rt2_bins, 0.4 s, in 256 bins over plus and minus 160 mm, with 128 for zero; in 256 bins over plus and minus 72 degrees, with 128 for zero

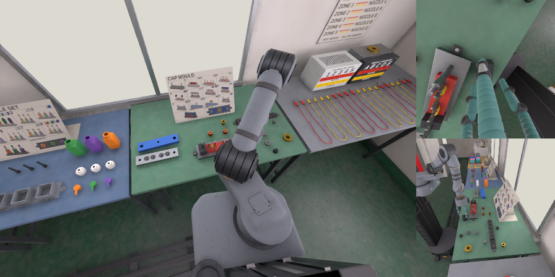R 433 -107 70, -1 0 -100, -27 -96 0, 66. Base. Head -8 57. Camera 10 160 893, 54 -7 -84, -13 -99 0

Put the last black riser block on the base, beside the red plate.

0 129 127 124 128 128 102 123 128 128 128 128 128
